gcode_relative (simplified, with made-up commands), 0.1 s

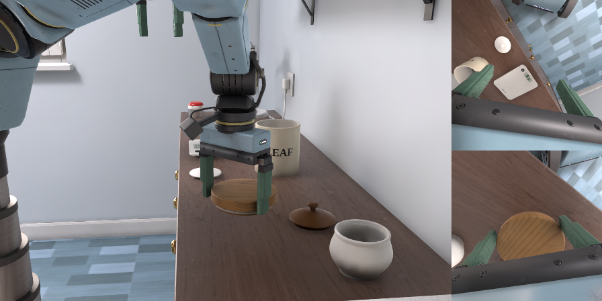R 232 -444 873, 0 1 -100, 0 100 1, 107. L 415 -74 1143, 0 0 -100, 0 100 0, 110. Camera -302 -869 1147, 74 61 -27, 64 -77 0

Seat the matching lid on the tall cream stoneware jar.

T1 G91 G1 X18.5 Y7.9 Z10.0 A-0.1 B-0.3 C0.0 S90.0
